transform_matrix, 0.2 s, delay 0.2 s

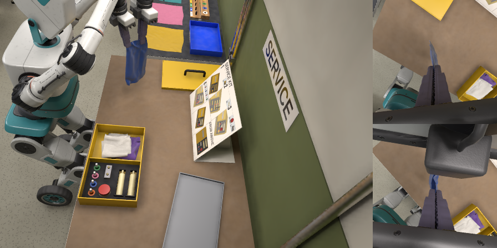R 388 42 341, 14 12 -98, 67 -74 1, 2. L 445 95 327, -5 -5 -100, 67 -74 0, 2. Base. Camera 526 -1031 1131, 11 63 -77, 99 -1 13
right matrix: 0.729 0.670 0.144 0.388 0.659 -0.743 0.118 0.042 0.186 0.009 -0.982 0.341; gripper: 0.002
left matrix: 0.743 0.667 -0.050 0.445 0.665 -0.745 -0.048 0.095 -0.070 0.002 -0.998 0.327; gripper: 0.002
base: 0.000 0.000 0.000

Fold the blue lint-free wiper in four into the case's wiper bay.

right matrix: 0.728 0.670 0.144 0.388 0.659 -0.742 0.120 0.041 0.187 0.008 -0.982 0.341; gripper: 0.000
left matrix: 0.744 0.667 -0.051 0.445 0.665 -0.745 -0.046 0.094 -0.068 0.001 -0.998 0.327; gripper: 0.000
base: 0.000 0.000 -0.155
